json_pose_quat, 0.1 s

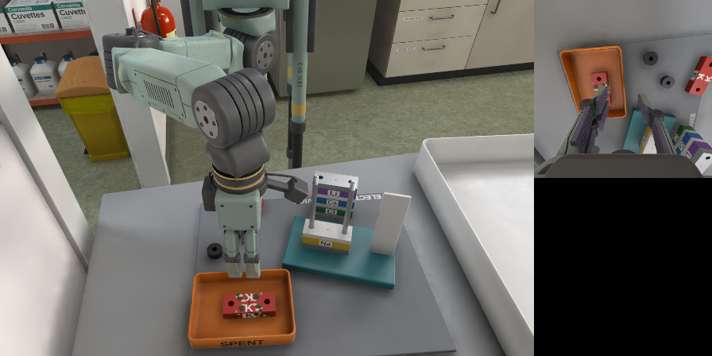R 806 22 91, 1 0 -100, -100 3 -1, 48. Base. Camera 1163 66 559, -74 -2 -67, -1 100 -2
{"arm": {"position": [0.806, 0.022, 0.091], "rotation": [0.002, -0.697, 0.717, -0.003], "gripper": 0.048}, "base": [0.000, 0.000, 0.000]}

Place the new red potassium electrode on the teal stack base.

{"arm": {"position": [0.753, 0.015, 0.090], "rotation": [0.001, -0.681, 0.732, 0.000]}}
